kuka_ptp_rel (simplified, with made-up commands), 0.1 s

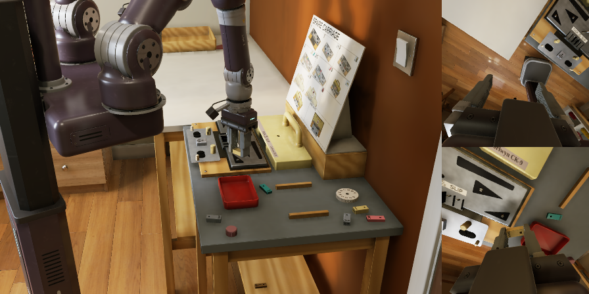R joints -21 47 28 94 -3 12 10, 402 -60 80, 0 -1 -100, 23 -97 1, 35. L joints 32 9 25 112 0 33 -32, 334 361 279, 0 0 -100, 0 -100 0, 94. Torso joints 821. Base. Camera -260 -1066 688, 46 77 -45, 85 -52 -1

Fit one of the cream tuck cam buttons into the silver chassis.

R: PTP_REL {A1 -2.70, A2 2.62, A3 -2.05, A4 -4.16, A5 0.34, A6 3.67, A7 -4.81}
R: GRIP(26.8)
